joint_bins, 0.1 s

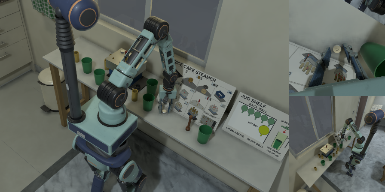R joints 8 44 -6 120 15 16 -64, 424 -92 23, 0 0 -100, -61 79 0, 43. Torso joints 400. Base. Camera -721 -611 1308, 63 37 -69, 56 -83 6

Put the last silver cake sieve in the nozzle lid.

128 128 128 128 128 128 128 14 128 128 128 128
